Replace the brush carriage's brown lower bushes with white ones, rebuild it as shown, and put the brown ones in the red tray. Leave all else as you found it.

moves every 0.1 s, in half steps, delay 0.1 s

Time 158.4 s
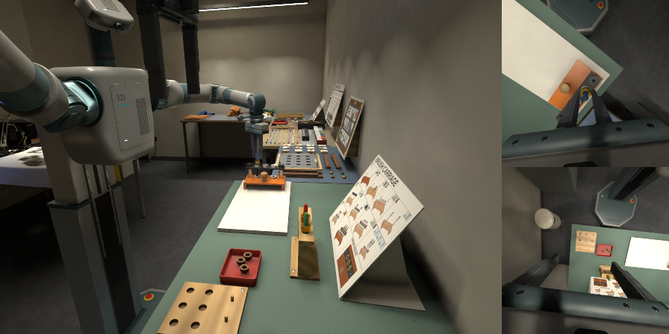C518 R467510380500600500521500598128e404473332 L506597578500600500442500581029e448521640

L507434455e541484480
L511458425e567494463
L520480394e594502443
L524492372e609508428
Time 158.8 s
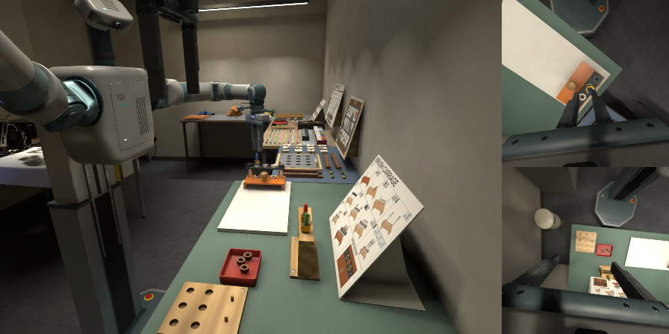C518 R467510381500600500521500598128e404472332 L507586573500600500442500581029e453519638

L526498362e618506412
L526500357
L526500355
L526500355
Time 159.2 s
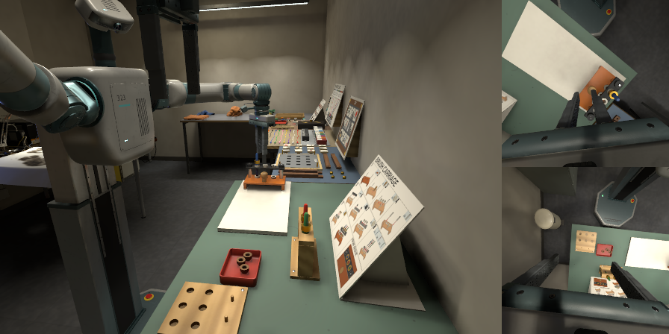C518 R467510380500600500521500598128e404473332 L511585552500600501442499581029e470520626

L526500355
L526502355
L526502355e586506373
L526500355e579504370
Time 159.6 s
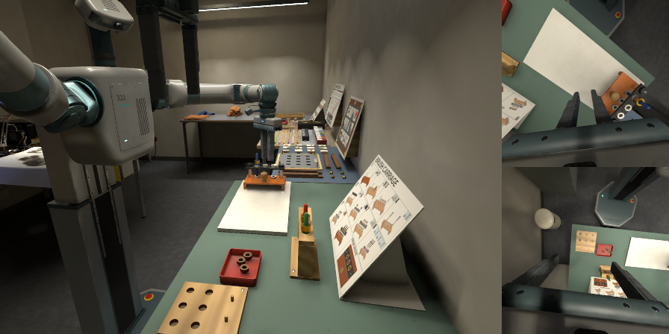C518 R467510380500600500521500598128e404473332 L516585532500600501442499581029e487521608

L526500357e570500371
L526500357
L526500357
L526500355
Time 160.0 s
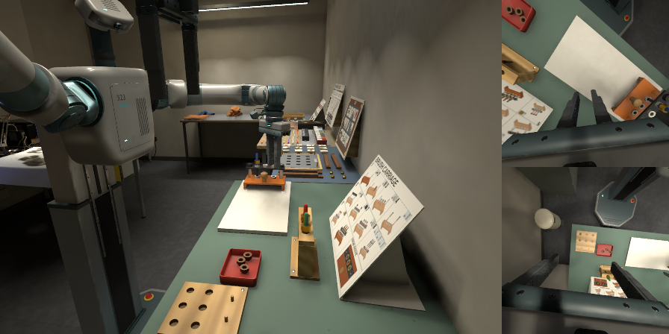C518 R467511380500600500521500598128e403473332 L521586507499600501442499581029e499522588

L526500357
L528500358
L528500358e525496355
L528500358
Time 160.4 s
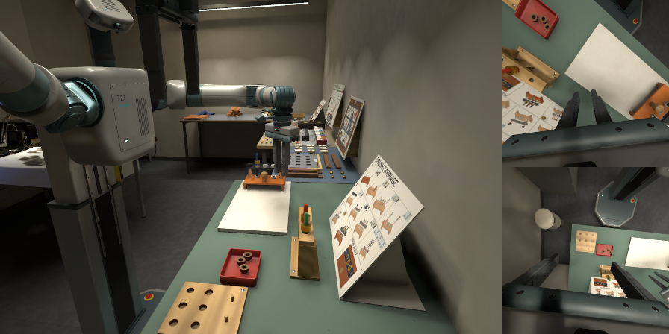C518 R467510380500600500521500598128e403473332 L526586484499600501442499581029e506522566

L528500358
L528500358
L528502358
L528502362
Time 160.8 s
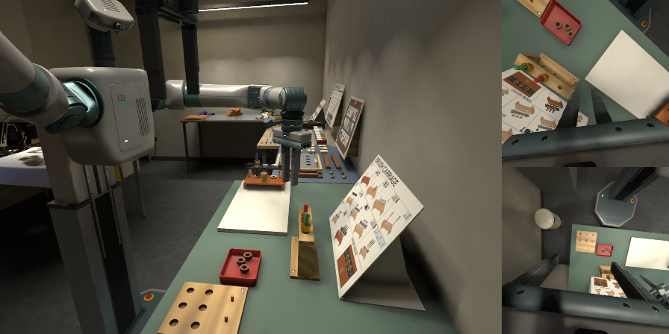C518 R467510380500600500521500598128e403473332 L531587461499600501442499581029e508522543

L526502372
L522500388
L516500414e473494392
L511498440
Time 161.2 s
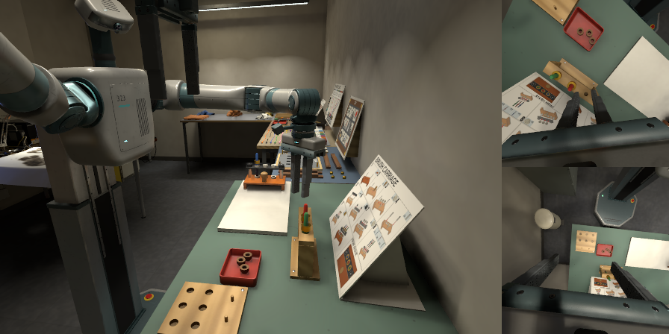C518 R467511380500600500521500598128e403473332 L535587440499600501442499581029e505522519

L507498466
hold
hold
hold
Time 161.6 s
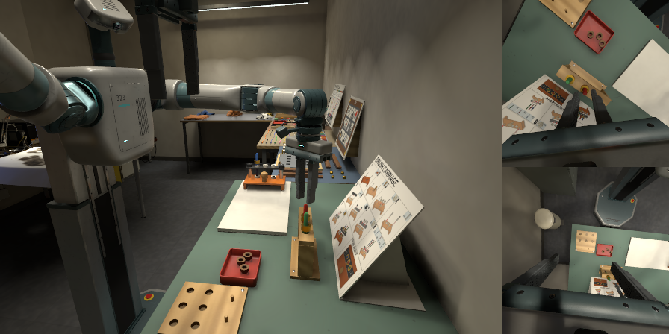C518 R467510380500600500521500598128e404472332 L537587432499600501442499581029e503521510

hold
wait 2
L500498506
hold
hold
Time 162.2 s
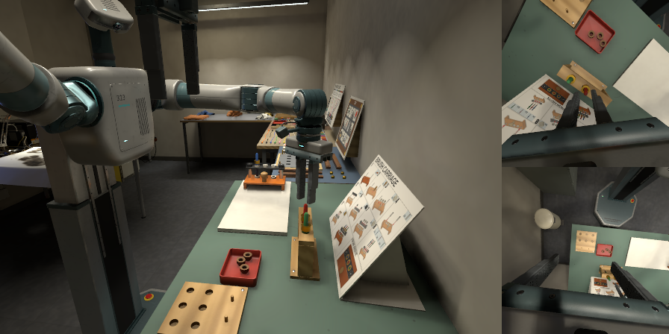C518 R467510380500600500521500598128e403472332 L537587431500600500442500581029e503521510

hold
hold
L498512504
L498530504
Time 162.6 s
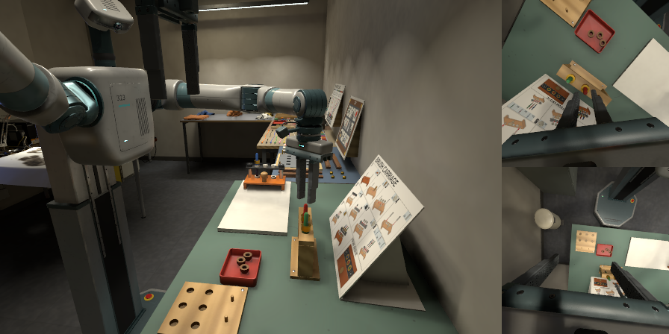C518 R467510380500600500521500598128e403472332 L537587432500600500442500581029e503521510

L498546504
L498554504
L498550504
L498538504
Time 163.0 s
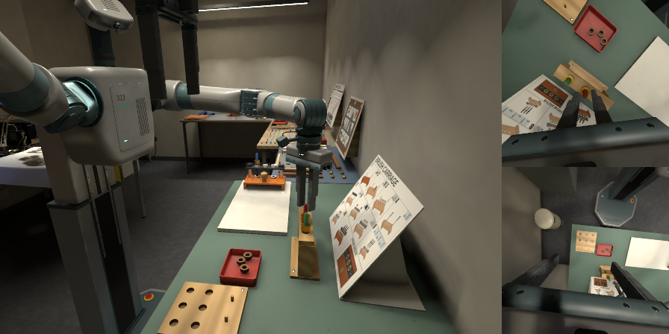C518 R467510380500600500521500598128e403472332 L538594432500600500442499581029e503524510

L498524504
hold
hold
hold
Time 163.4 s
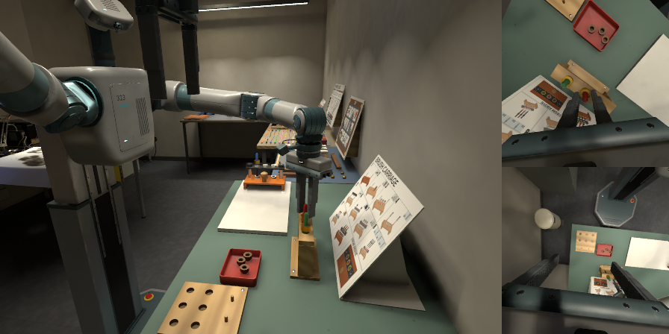C518 R467510380500600500521500598128e403472332 L538599432500600500442500581029e502528510

L497498501500500500471
hold
hold
hold
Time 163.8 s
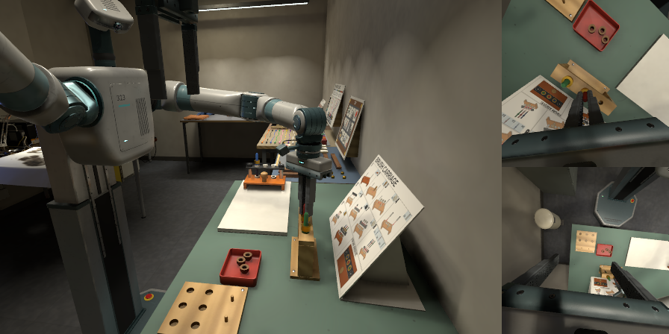C518 R467510380500600500521500598128e403472332 L538599432500600500442500581011e502528510

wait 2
L498472504
L497444503
L497404503e503442499
L497374503
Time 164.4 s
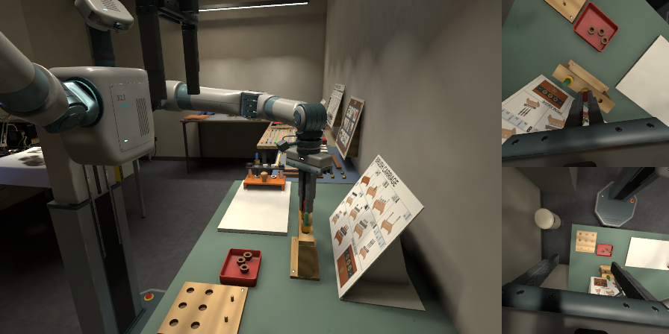C518 R467511380500600500521500598128e403472332 L538594432500600500442500581011e502526510

L498356504
L497352507
L494368526
L490392550
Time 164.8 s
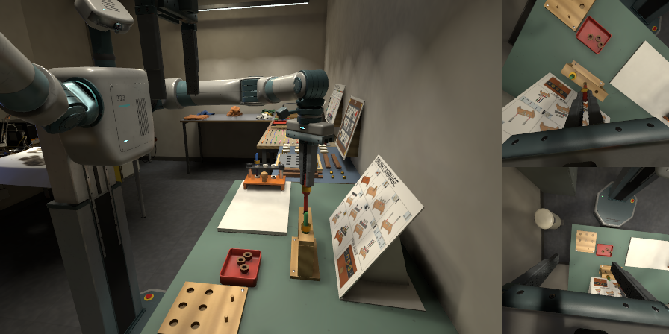C518 R467510380500600500521500598128e403473332 L538573432500600500442500581011e503514510

L486428587e521464586
L481458620e527482619
L479480642e526496642
L476492654e521508651
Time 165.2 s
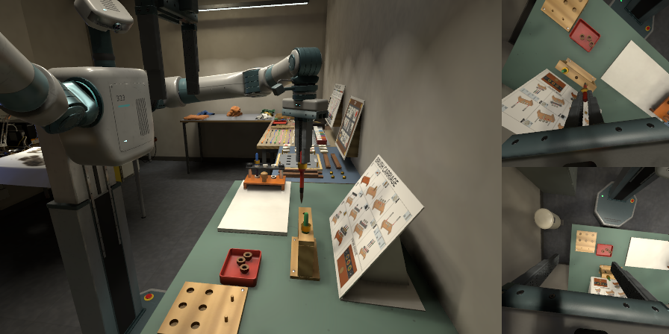C518 R467511380500600500521500598128e404472332 L536562445501600500442500581011e506507522

L475496656e512508652
L475498656
L473500655
L475500656
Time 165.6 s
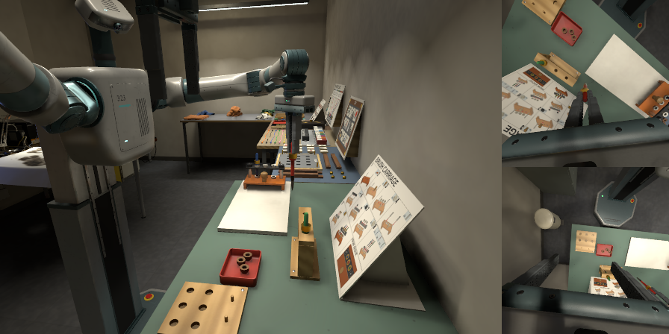C518 R467510380500600500521500598128e403473332 L532561469501600500442501581011e508508547

L475500658
L476500659
L475500658
L475500656e453508643
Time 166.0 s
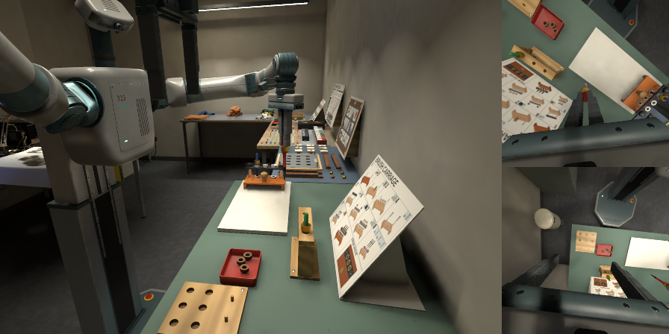C518 R467510380500600500521500598128e403473332 L528561493501600500442500581011e505510570

L475500656e447506636
L475500656e437504634
L475500656e432508630
L475500656e423506626
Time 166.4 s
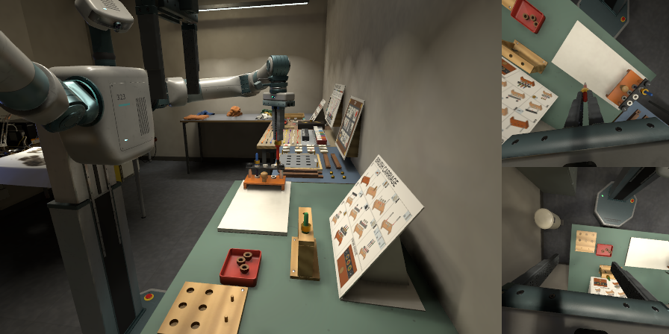C518 R467510380500600500521500598128e403472332 L525561514500600500442500581011e496511593

L476496654e419508618
L475498656e413510614
L476496654e410510606
L476498654e402506603
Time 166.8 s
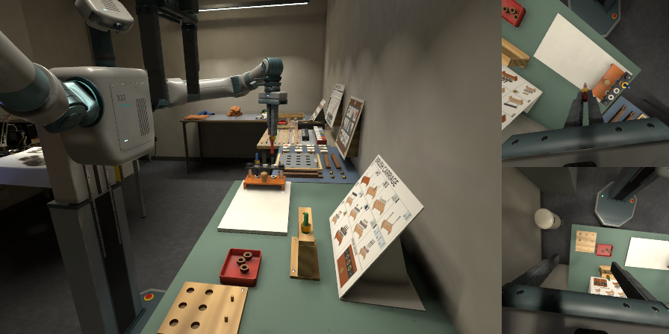C518 R467510380500600500521500598128e403473332 L521561542500600500442500581011e483512613

L475500652
L476502648
L478518627
L482534603
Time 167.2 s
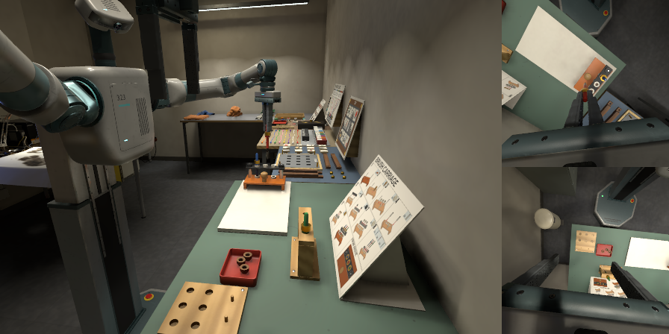C518 R467510380500600500521500598128e403473332 L517561565500600500442500581011e467513628

L488544566
L493544538
L496530516
hold
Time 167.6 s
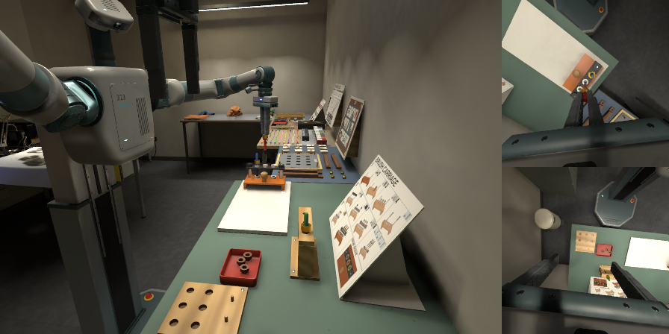C518 R467510381500600500521500598128e404473332 L516568576500600500442500581011e457515635

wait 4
L498498499
hold
L499498497
L497498497
L497498497
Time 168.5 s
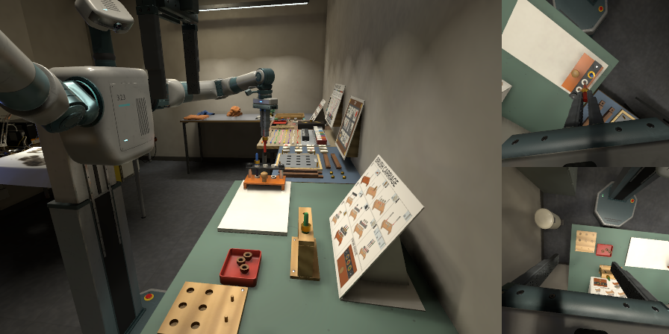C518 R467510380500600500521500598128e404473332 L516569577500600500442500581011e456516636

hold
hold
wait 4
L498512499
L498530499
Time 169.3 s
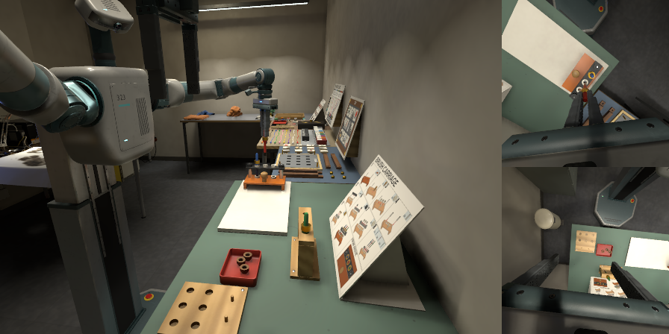C518 R467510380500600500521500598128e404473332 L516570576500600500442500581011e457516636

L498548499
L498558499
L497556501
L497550501
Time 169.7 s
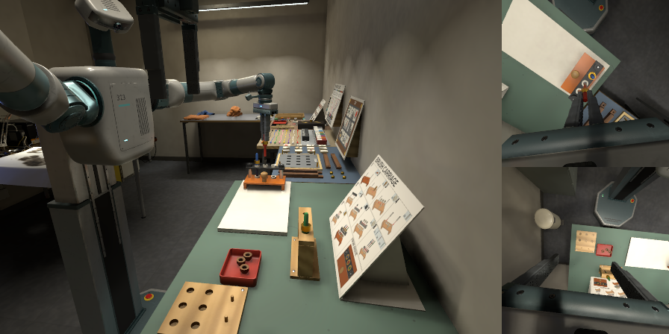C518 R467510380500600500521500598128e404473332 L516576576500600500442499581011e456518636

L497532501
hold
L498504499
hold
